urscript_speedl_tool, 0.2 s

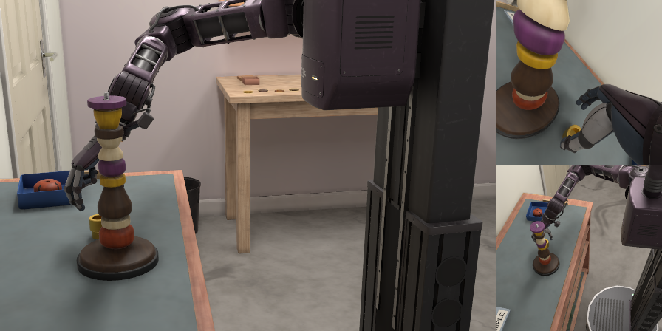R -270 399 1062, 14 99 -8, -84 8 -54, 61, tips 13 3 105, 20 76 106, 6 75 105, -8 34 55, -18 33 50. Base. Camera 1359, 0 30 95, 100 0 0

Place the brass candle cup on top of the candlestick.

speedl(in_tool([-0.072, -0.011, 0.026, -0.21, -0.39, 0.03]), a=5)
rq_move(64)
set_thumb([0.000, 0.000, 0.000])
set_index([0.000, 0.000, 0.000])
set_middle([0.000, 0.000, 0.000])
set_ring([0.000, 0.000, 0.000])
set_little([0.000, 0.000, 0.000])
set_base([0.000, 0.000, 0.00])
